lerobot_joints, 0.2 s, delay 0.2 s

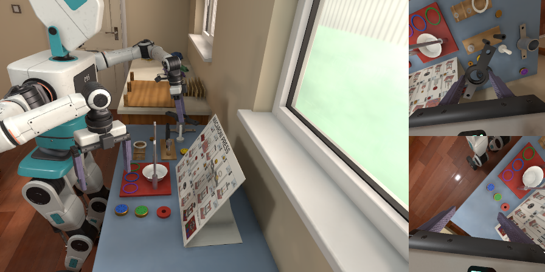R joints 108 84 -88 119 -78 107 -96, 339 -390 267, 0 0 -100, 73 69 0, 128. L joints 104 34 -97 95 -89 84 -120, 529 141 234, 21 -1 -98, 3 100 0, 71. Torso joints 374. Base. Camera 596 -1013 786, 4 87 -49, 100 1 9
{"right_j1.pos": 108.2, "right_j2.pos": 84.0, "right_j3.pos": -87.9, "right_j4.pos": 119.5, "right_j5.pos": -78.1, "right_j6.pos": 106.6, "right_j7.pos": -96.2, "right_grip.pos": 100, "left_j1.pos": 104.2, "left_j2.pos": 33.6, "left_j3.pos": -96.8, "left_j4.pos": 95.4, "left_j5.pos": -88.7, "left_j6.pos": 83.7, "left_j7.pos": -120.1, "left_grip.pos": 56, "t1.pos": 374.3, "forward.pos": 0.0, "left.pos": 0.0, "turn_left.pos": 0.0}

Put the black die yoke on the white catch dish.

{"right_j1.pos": 108.3, "right_j2.pos": 84.1, "right_j3.pos": -87.8, "right_j4.pos": 119.5, "right_j5.pos": -78.1, "right_j6.pos": 106.5, "right_j7.pos": -96.2, "right_grip.pos": 100, "left_j1.pos": 107.3, "left_j2.pos": 25.8, "left_j3.pos": -90.1, "left_j4.pos": 98.9, "left_j5.pos": -82.5, "left_j6.pos": 86.5, "left_j7.pos": -131.2, "left_grip.pos": 48, "t1.pos": 374.4, "forward.pos": 0.0, "left.pos": 0.0, "turn_left.pos": 0.0}
